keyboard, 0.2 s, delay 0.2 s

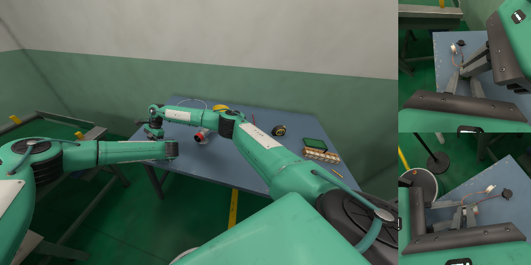R -265 545 495, -28 88 -38, -78 2 63, 9. L -252 562 483, -62 61 50, 63 0 78, 29. Camera 578, 0 66 75, 100 0 0

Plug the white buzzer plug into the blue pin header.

R> x3 L> x7
